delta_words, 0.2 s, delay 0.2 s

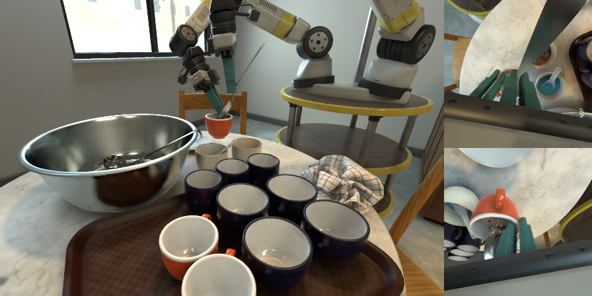R 5 194 719, 49 83 -28, 33 12 94, 8. L 28 103 664, 16 98 11, -13 13 -98, 7. Camera 324, 0 40 91, 100 -1 0

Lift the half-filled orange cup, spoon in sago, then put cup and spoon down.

R up 1 tipaway 0 close 8 L left 3 up 1 away 2 tipnear 1 tipright 2 close 7
